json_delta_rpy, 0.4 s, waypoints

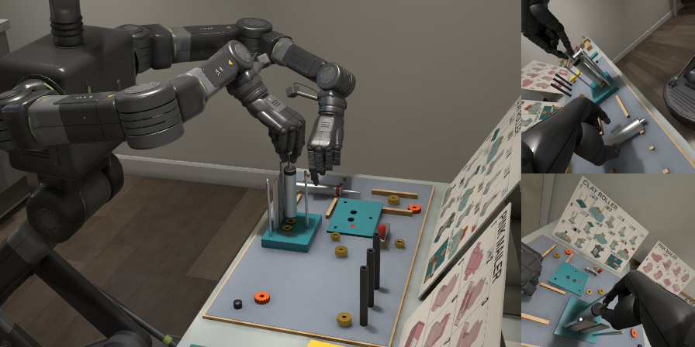R 485 15 187, 4 1 -100, 98 -17 3, 0, tips 15 38 124, 16 55 125, 6 45 63, -10 43 56, -22 42 51. L 497 196 58, 1 -4 -100, 0 100 -4, 24, tips 15 -19 125, 15 -74 125, 7 -43 74, -10 -40 66, -22 -39 60. Base. Camera 895 -1253 821, -31 84 -45, 94 32 -6

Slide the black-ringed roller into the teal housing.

{"right": {"position": {"x": 0.4, "y": 0.2, "z": -5.3}, "thumb": {"thumb_x": 1.2, "thumb_y": 10.4, "thumb_z": -3.6}, "index": {"index_x": 1.7, "index_y": -10.2, "index_z": -3.9}, "middle": {"middle_x": 0.0, "middle_y": 0.0, "middle_z": -0.1}, "ring": {"ring_x": -0.1, "ring_y": 0.3, "ring_z": -0.2}, "little": {"little_x": 0.5, "little_y": -0.5, "little_z": 0.3}}, "left": {"rotation": {"roll": 0.1, "pitch": 0.0, "yaw": 0.0}, "thumb": {"thumb_x": 0.4, "thumb_y": 0.3, "thumb_z": 0.0}, "index": {"index_x": 0.5, "index_y": -0.1, "index_z": 0.0}, "middle": {"middle_x": 0.0, "middle_y": -0.4, "middle_z": -0.6}, "ring": {"ring_x": -0.1, "ring_y": 0.0, "ring_z": -0.3}, "little": {"little_x": 0.4, "little_y": -0.5, "little_z": -0.4}}, "base": {"forward": 0.1, "left": -0.1, "turn_left": 0.0}}
